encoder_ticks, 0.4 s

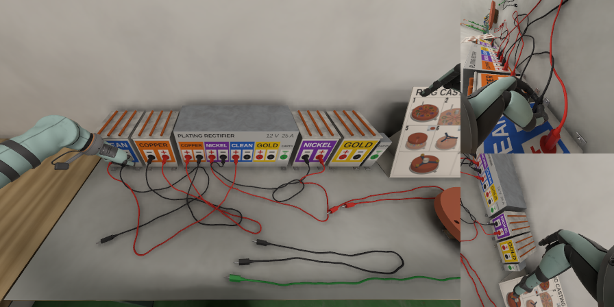R joints 111 111 -73 111 122 -86 28, 470 -409 343, 11 -27 -96, 93 36 0, 61, tips 13 -11 103, 13 89 104, 5 37 63. L joints 55 71 -43 80 124 -74 -69, 583 363 47, 38 17 -91, 3 98 20, 1, tips 16 -30 91, 16 -49 93, 5 -38 52. Torso joints 189. Base. Head 0 34. Camera 182 0 509, 70 0 -71, 0 -100 0
3315,3305,1213,3316,3433,1069,2361,61,13,-11,103,13,89,104,5,37,63,2676,2861,1557,2961,3456,1202,1268,1,16,-30,91,16,-49,93,5,-38,52,189,0,0,2048,2048,2439

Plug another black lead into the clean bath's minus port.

3314,3305,1213,3315,3433,1069,2361,60,13,-10,103,13,89,104,5,36,63,2688,2846,1553,2939,3451,1196,1267,0,15,-38,87,17,-40,87,5,-38,52,189,0,0,2048,2049,2439
